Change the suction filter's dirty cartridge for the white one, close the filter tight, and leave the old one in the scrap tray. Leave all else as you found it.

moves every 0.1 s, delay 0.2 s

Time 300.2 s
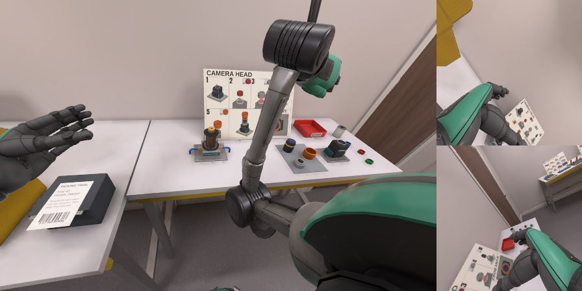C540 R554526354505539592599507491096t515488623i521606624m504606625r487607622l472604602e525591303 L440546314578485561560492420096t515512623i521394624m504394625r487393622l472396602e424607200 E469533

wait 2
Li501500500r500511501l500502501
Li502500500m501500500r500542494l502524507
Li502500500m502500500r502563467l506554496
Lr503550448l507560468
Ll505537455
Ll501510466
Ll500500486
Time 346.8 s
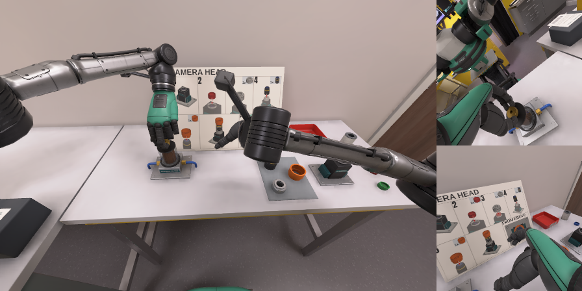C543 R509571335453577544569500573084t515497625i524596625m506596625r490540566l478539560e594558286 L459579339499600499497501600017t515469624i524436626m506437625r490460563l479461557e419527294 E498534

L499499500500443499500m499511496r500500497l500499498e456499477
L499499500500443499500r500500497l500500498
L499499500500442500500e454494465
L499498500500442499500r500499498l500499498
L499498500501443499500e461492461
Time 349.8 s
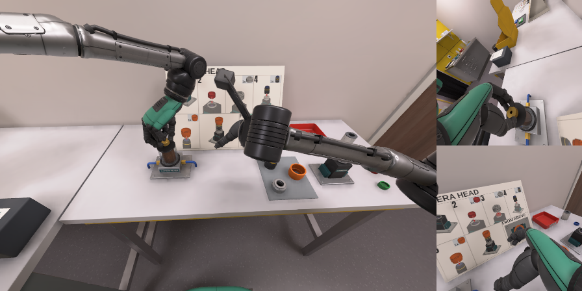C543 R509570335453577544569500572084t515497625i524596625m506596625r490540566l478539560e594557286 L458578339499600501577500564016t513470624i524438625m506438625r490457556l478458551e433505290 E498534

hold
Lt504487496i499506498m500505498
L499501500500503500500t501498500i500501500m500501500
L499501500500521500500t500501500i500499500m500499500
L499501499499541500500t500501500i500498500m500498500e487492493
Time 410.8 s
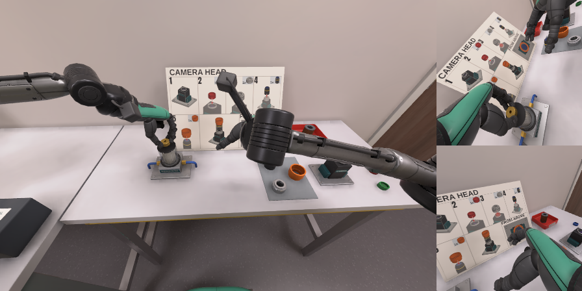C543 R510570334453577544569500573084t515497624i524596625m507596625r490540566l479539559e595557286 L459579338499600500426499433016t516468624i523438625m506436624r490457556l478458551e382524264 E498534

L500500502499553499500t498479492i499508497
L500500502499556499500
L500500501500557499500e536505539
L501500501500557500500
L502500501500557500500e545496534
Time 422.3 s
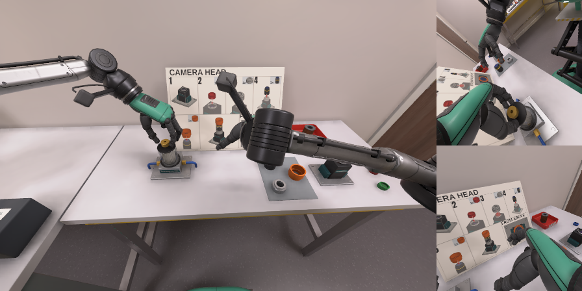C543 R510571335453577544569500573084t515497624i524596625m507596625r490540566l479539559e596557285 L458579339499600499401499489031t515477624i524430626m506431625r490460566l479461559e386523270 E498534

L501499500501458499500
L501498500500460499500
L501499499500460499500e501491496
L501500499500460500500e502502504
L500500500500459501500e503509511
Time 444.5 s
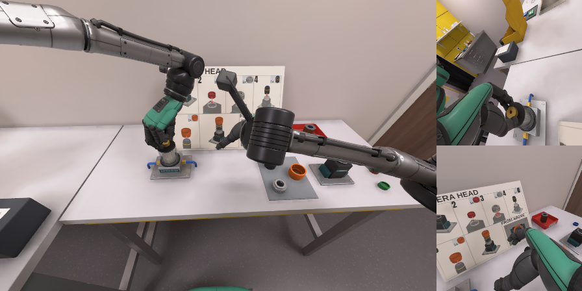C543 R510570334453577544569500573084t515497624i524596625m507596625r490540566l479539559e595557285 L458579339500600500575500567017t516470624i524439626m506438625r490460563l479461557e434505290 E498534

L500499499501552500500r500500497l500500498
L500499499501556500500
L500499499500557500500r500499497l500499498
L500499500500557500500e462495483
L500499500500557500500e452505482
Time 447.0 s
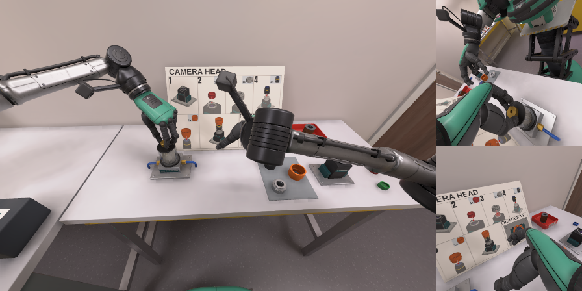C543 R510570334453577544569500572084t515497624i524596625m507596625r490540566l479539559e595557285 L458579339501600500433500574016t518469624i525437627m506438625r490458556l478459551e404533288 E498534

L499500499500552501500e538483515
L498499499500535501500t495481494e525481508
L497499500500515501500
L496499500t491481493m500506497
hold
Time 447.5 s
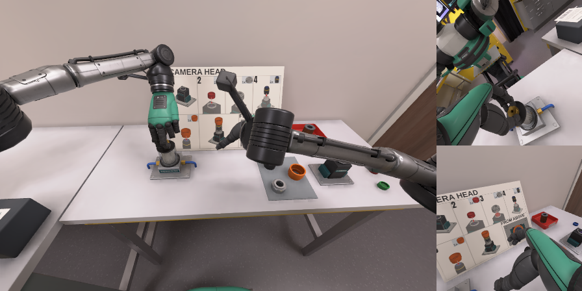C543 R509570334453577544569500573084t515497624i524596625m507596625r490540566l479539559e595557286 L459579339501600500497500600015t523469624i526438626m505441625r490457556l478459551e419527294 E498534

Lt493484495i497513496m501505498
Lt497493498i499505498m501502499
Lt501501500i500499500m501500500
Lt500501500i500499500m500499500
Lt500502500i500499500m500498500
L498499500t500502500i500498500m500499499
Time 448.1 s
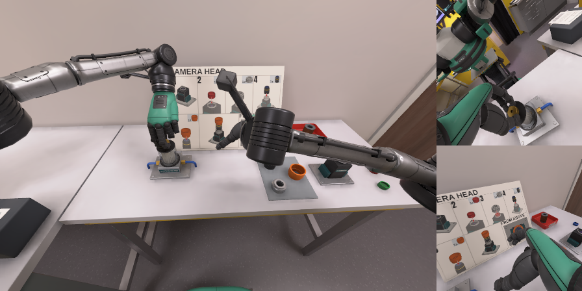C543 R509570334453577544569500573084t515497624i524596625m507596625r490540566l479539559e595557286 L459579339500600500499500600018t523470624i526436626m505438625r490457556l478459551e419527294 E498534

Lt500505500i500495500m500497499
Lt496506500i499493499m501493499r500500503l501502502
Lt495504500i499495499m501492500r500502506l500502505
Lt495501500i499498499m501496500r500501504l500501504
L500500500500499500500t496500500i499500500m501499501r500502505l500501503
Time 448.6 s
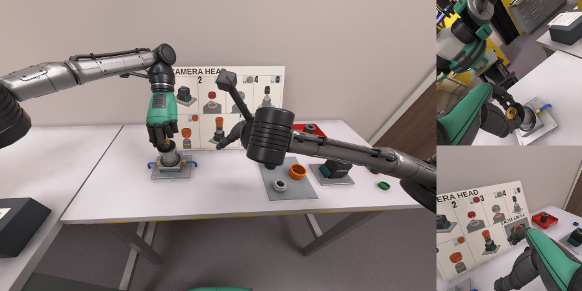C543 R510570334453577544569500573084t515497624i524596625m507596625r490540566l479539559e595557285 L458579339500600500499500600029t520476624i525431626m505432624r490457558l479460552e419527294 E498534

L500500500500483500500m501501501r500502504l500499503
L500500500500464500500l500500503e479499491
L499499499499453500500r500500502l500500503
L499498499500450499500
L500500499500449499500e459499476
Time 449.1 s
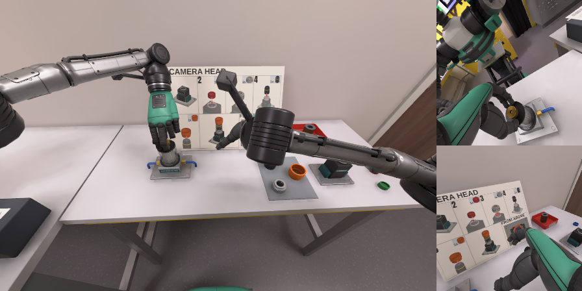C543 R509570334453577544569500573084t515497624i524596625m507596625r490540566l479539559e595557285 L458579339499600500466500594031t515476624i524430625m507430626r490460565l478461558e412527291 E498534

L500499500500450499500
L500498499499466499500
L500499499500485499500
hold
hold
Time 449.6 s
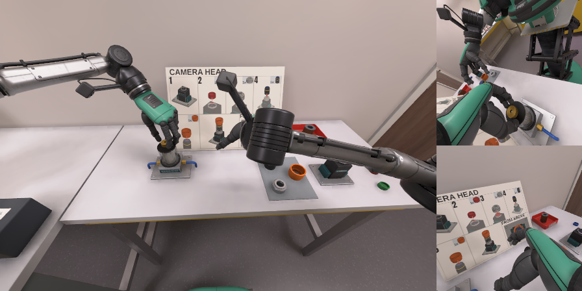C543 R510570334453577544569500573084t515497624i524596625m507596625r490540566l479539559e595557286 L458579339500600499410500545031t515476624i524430625m507430626r490460566l478461559e397527282 E498534

Lt500499500i500502500m500502500
Lt500495500i500505500m500506500
Li500505500
Lt499496500i500505500m500506500
Lt499496500i500505500m500501499
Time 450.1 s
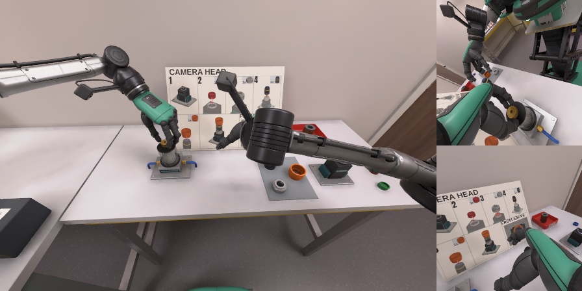C543 R510570334453577544569500573084t515497624i524596625m507596625r490540566l479539559e595557286 L458579339500600500410500543025t516473624i524433625m507434626r490460566l478461559e397527282 E498534

Lt500496500i500506500
Lt500496499i499502499m500504498
Lt502484495i498508497m499511497r500500498l501500498
L500500500500501500500t503476491i498512495m499515495r500500497
L500499500500509500500i498512496l501499497
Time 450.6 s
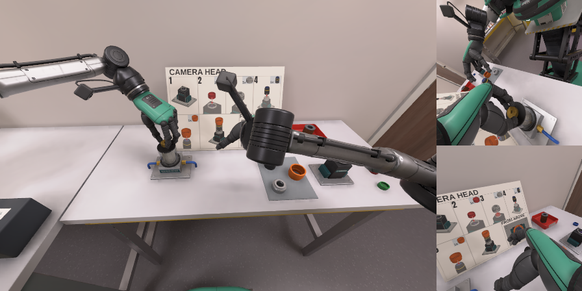C543 R510570334453577544569500573084t515497624i524596625m507596625r490540566l479539559e595557286 L458579339500600500410500543018t515470624i524437625m506436625r490460565l478461559e397527282 E498534

L500499500500519500500t502476491i498513496m500514494r500500497e516499513
L500499500500524500500r500500497l500500498
L500500500500525500500t500473489i497515495m500515494r500500497l500500498
L499500499500525500500t499470487i497517494m499516493r500500497l500500498
L499500499500526501500t498468485i497518493m499517492l500499498e521499512
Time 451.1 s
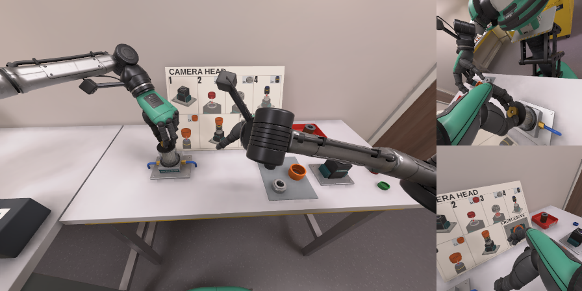C543 R510570334453577544569500573084t515497624i524596625m507596625r490540566l479539559e595557285 L458579339501600500428501569016t520468624i524437625m507438625r490460561l479460555e404527287 E498534

L499500500500526501500t496468485r500499497l500499498
L499500500500526501500l500499498
L498500500500526500500t492469486m499515493l500499498
L498500500501526500500t490470486r499499499e517497507
L499500500501518501500t488471486
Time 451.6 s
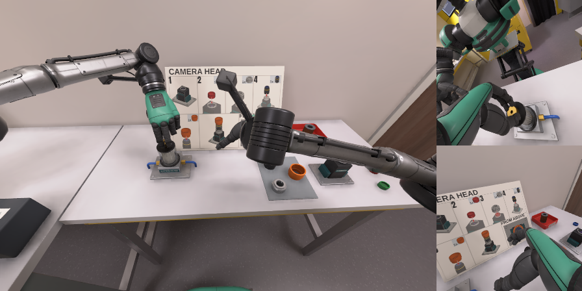C543 R509570334453577544569500573084t515497624i524596625m507596625r490540566l479539559e595557286 L458579339501600499467501594013t525466623i524438625m505439625r491459557l478459552e414528292 E498534

hold
Lt486472487m501516492r500498499
L499500500500501501500
Lt484472486
Lt489476489i497514495m502514493
L500499499t493490497i499506498m501506498
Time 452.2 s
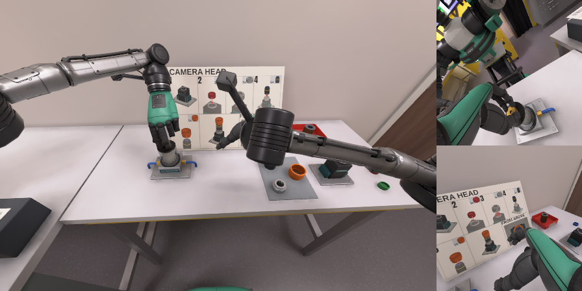C543 R510570334453577544569500573084t515497624i524596625m507596625r490540566l479539559e595557286 L458579339501600499482501598011t525465623i524439625m503439625r490457556l478458551e417527294 E498534

Lt500501500i500499500m500499500
L500498500t500501500
Lt499501500i500498500m500498500
L500494500t499502500i500498500m500498500
L500488499t498505500i500496500m500496500r500501501
L499480499t494512501i500491500m501489500r500502503l500501501
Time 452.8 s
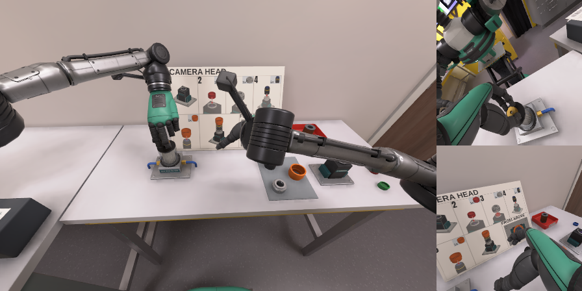C543 R510570334453577544569500573084t515497624i524596625m507596625r490540566l479539559e595557286 L458578339500600500482500598017t526468623i524436625m503436626r490457556l478458551e417527294 E498534

L498474499501499500500t493516501i500486500m502485500r500502506l501502505e500486498
L493472498503497500500t493518501i500483500m502483500r500500505l500501504e492483493
L485474495506495499500t495517500i499484500m502485500r500501503l500501503
L476477492509493499500r500500502l501502503
L469478490511491499500r500500502
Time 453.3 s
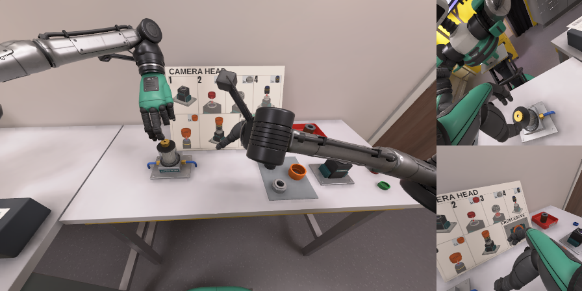C543 R510570334453577544569500573084t515497624i524596625m507596625r490540566l479539559e595557285 L454564337500600506477494597063t516492624i524414626m505414626r490459562l478460556e413520290 E498534

L466480489512489499500t499502500r500500502l501501502
L466481489513489498500r500500502l500500501e461493466
L472484491511491499500r500500502e470494470
L480488493507494499500r500500502l500499501
L490494497503497499500r500501501
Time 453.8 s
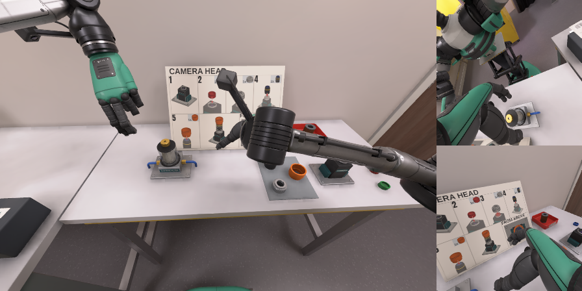C543 R510570334453577544569500573084t515497624i524596625m507596625r490540566l479539559e595557286 L439555334500596526461475589069t515496624i523411625m506411626r490459565l479462558e393516275 E498534

L497498500501499500500l500499501
hold
hold
hold
hold
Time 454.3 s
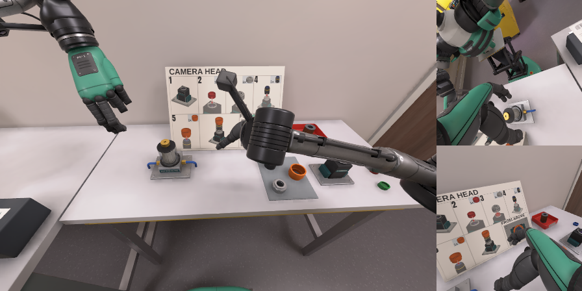C543 R510570334453577544569500573084t515497624i524596625m507596625r490540566l479539559e595557285 L436554333499596529459473587069t515496624i523411625m506411626r490460566l479461559e390516272 E498534

hold
hold
hold
hold
hold
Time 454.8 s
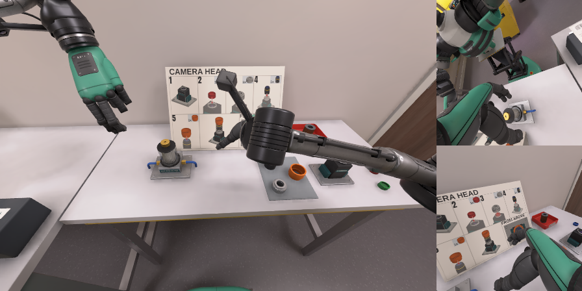C543 R510570334453577544569500573084t515497624i524596625m507596625r490540566l479539559e595557286 L436554333499596529459473587069t515496624i523411625m506411626r490460566l479461559e391516272 E498534

hold
hold
hold
hold
hold
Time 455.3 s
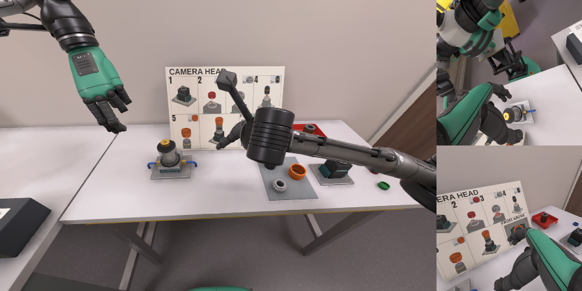C543 R510570334453577544569500573084t515497624i524596625m507596625r490540566l479539559e595557286 L436554333499596529459473587069t515496624i523411625m506411626r490460566l479461559e391516272 E498534

done
